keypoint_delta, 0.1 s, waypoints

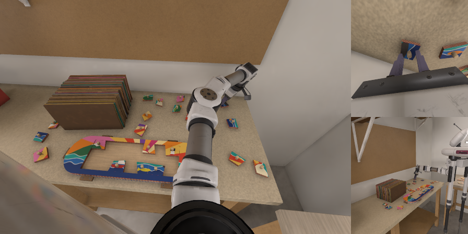R 283 563 655, -20 96 21, -70 1 -71, 32. Base. Head 25 47. Camera 594, 0 73 68, 100 0 0

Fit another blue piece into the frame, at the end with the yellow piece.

R500503501477500476522499522 B500500500 E499499
